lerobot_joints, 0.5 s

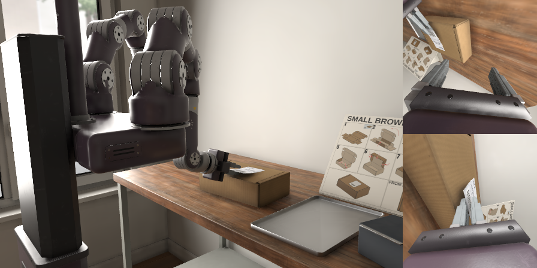R joints -41 44 64 82 35 -78 96, 449 -18 101, 94 7 -35, 34 3 94, 12. L joints 32 31 27 105 -106 -41 76, 443 262 188, 38 -51 -77, 18 86 -48, 94. Torso joints 855. Base. Camera -330 -828 411, 61 78 -16, 78 -62 -3
{"right_j1.pos": -41.0, "right_j2.pos": 43.7, "right_j3.pos": 64.1, "right_j4.pos": 82.4, "right_j5.pos": 35.1, "right_j6.pos": -78.2, "right_j7.pos": 96.3, "right_grip.pos": 13, "left_j1.pos": 32.1, "left_j2.pos": 31.1, "left_j3.pos": 26.5, "left_j4.pos": 104.9, "left_j5.pos": -105.8, "left_j6.pos": -41.3, "left_j7.pos": 75.8, "left_grip.pos": 100, "t1.pos": 854.6, "forward.pos": 0.0, "left.pos": 0.0, "turn_left.pos": 0.0}

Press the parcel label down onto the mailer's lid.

{"right_j1.pos": -45.7, "right_j2.pos": 40.4, "right_j3.pos": 66.4, "right_j4.pos": 86.8, "right_j5.pos": 39.1, "right_j6.pos": -78.8, "right_j7.pos": 98.7, "right_grip.pos": 0, "left_j1.pos": 32.0, "left_j2.pos": 31.2, "left_j3.pos": 26.5, "left_j4.pos": 104.9, "left_j5.pos": -105.8, "left_j6.pos": -41.2, "left_j7.pos": 75.9, "left_grip.pos": 100, "t1.pos": 854.7, "forward.pos": 0.0, "left.pos": 0.0, "turn_left.pos": 0.0}
